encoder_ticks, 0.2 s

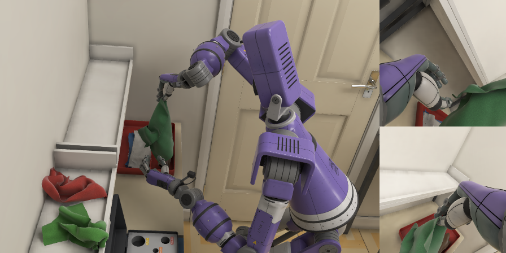R joints 150 27 -94 111 72 -110 121, 524 -85 407, 27 -1 -96, 71 -67 21, 0, tips 15 39 125, 25 47 125, 6 50 127, -10 43 56. L joints 31 25 -27 119 -5 -15 118, 516 24 205, 41 -91 4, -91 -41 -3, 30, tips 15 -24 124, 24 -69 126, 6 -69 126, -10 -40 66. Torso joints 375. Base. Camera 242 1267 1305, 10 -80 -59, -98 -19 9
3755,2353,983,3316,2862,800,3424,0,15,39,125,25,47,125,6,50,127,-10,43,56,2398,2337,1743,3399,1986,1880,3389,30,15,-24,124,24,-69,126,6,-69,126,-10,-40,66,375,0,0,2048

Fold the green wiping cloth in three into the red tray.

3791,2318,937,3288,2911,790,3491,0,17,62,115,21,39,122,5,37,119,-10,42,56,2360,2260,1773,3383,1947,1908,3381,30,15,-24,124,24,-70,126,6,-69,126,-10,-40,66,375,0,0,2048
